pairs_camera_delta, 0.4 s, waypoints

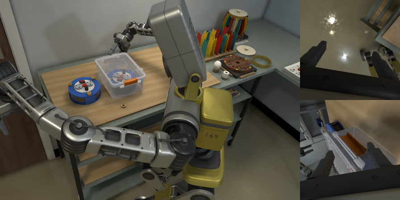R -207 -243 1426, -52 83 -20, 24 36 90, 74. L -446 79 877, -8 74 66, 68 -44 58, 100. Base. Camera 1705, 7 -74 -66

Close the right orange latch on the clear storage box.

R: position x=-3 y=-8 z=+0 rotation rx=+0.0 ry=+0.0 rz=+0.1 | L: position x=+0 y=+0 z=+0 | base forward=+0 left=+0 turn_left=+0.0
